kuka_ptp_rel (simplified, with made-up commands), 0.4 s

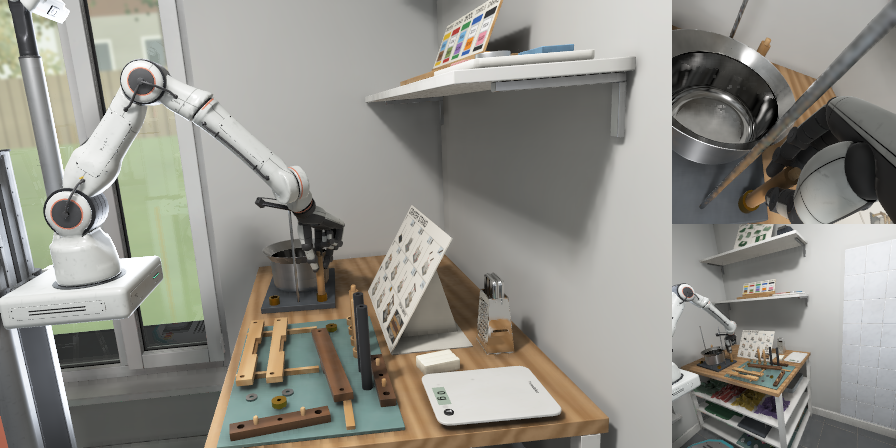R joints -2 30 106 50 43 -115, 637 157 134, 0 4 -100, 53 85 3, 10, tips 21 49 176, 34 80 178, 8 81 177, -15 61 79, -31 59 72. Torso joints 586. Base. Camera 656 -1246 554, 3 98 -21, 100 -5 -8

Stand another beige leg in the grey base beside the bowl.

GRIP(16.3)
SET_thumb({thumb_x -1.2, thumb_y -12.2, thumb_z 2.9})
SET_index({index_x 1.7, index_y 8.7, index_z 2.3})
SET_middle({middle_x 0.0, middle_y 7.7, middle_z 1.8})
